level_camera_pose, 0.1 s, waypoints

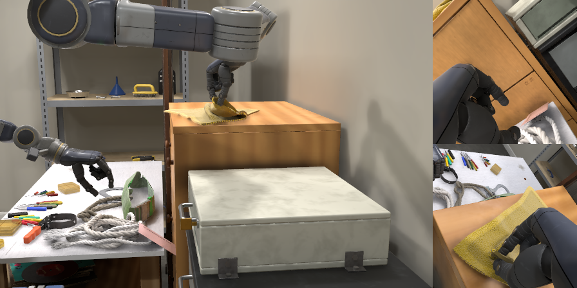R 5 126 1236, -5 100 2, -67 -5 74, 0, tips 16 39 123, 16 56 124, 7 45 63, -11 43 56, -22 42 51. L -311 363 1238, 44 90 3, -90 44 -6, 18, tips 15 -24 124, 15 -70 125, 6 -43 74, -9 -40 66, -22 -39 60. Camera 1236, 0 19 98, 100 0 0
R501531559495600502433495574000t500500500i500500500m500500500r500500500l500500500 L422591560544590503410544494018t500500500i500500500m500500500r500500500l500500500

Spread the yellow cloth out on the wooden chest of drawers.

R506528560494600503433494574000t501514495i503485494r501500500l501499501 L422591560543590504410543493018m500500499
